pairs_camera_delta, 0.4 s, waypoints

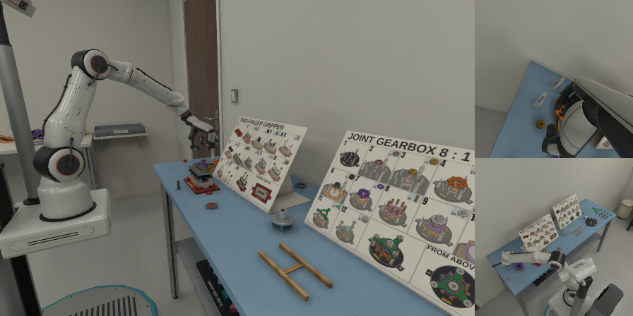R -178 -40 1357, 0 97 26, 99 -4 14, 23, tips 24 35 155, 24 98 156, 9 61 105, -14 57 94, -30 56 84. Base. Camera 387, -1 -96 -26

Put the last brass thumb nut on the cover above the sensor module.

position x=-6 y=+67 z=+21 rotation rx=+0.4 ry=+0.3 rz=-0.6 thumb thumb_x=+0 thumb_y=+0 thumb_z=+0 middle middle_x=+0 middle_y=+0 middle_z=+0 ring ring_x=+0 ring_y=+0 ring_z=+0 little little_x=+0 little_y=-1 little_z=-1 | base forward=+0 left=+0 turn_left=+0.0
